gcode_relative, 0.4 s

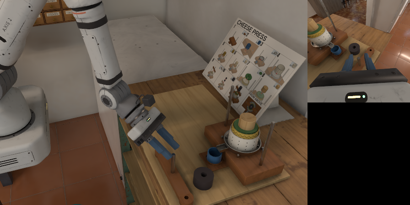R 501 -270 121, 53 -61 -59, -75 -66 0, 34. Camera 274 -793 694, 26 77 -58, 95 -33 -1

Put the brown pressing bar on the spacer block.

G91 G1 X5.5 Y-5.4 Z-35.3 A0.0 B0.0 C0.0 S0.0
